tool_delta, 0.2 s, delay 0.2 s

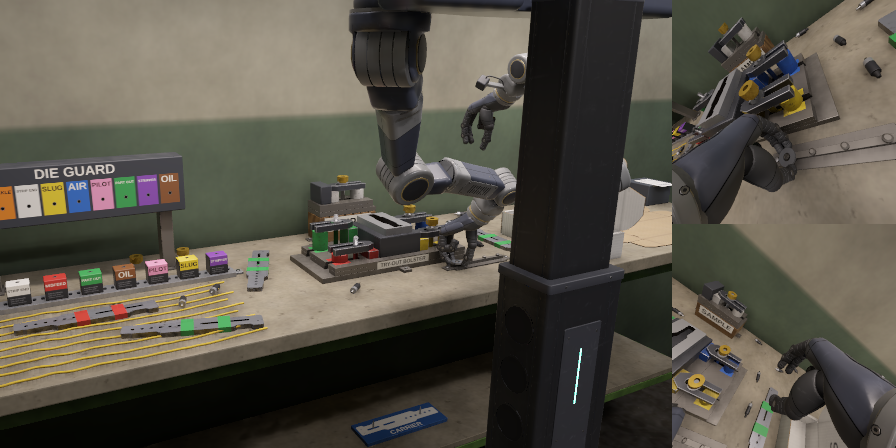R 359 219 1567, -7 99 14, -45 -15 88, 41, tips 15 19 124, 24 75 126, 6 75 125, -10 40 66, -22 39 60. L 306 499 1447, 0 100 0, 74 0 -67, 23, tips 16 -28 124, 24 -66 125, 6 -66 125, -10 -40 65, -21 -39 58. Base. Camera 518, 0 27 96, 100 -1 0

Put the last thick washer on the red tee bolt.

R500500500500500500501t500500500i500501500m500500500r500500500l500500500 L500500478500500500484t501488496i499508498m500507497r500500496l501499496 B500500500
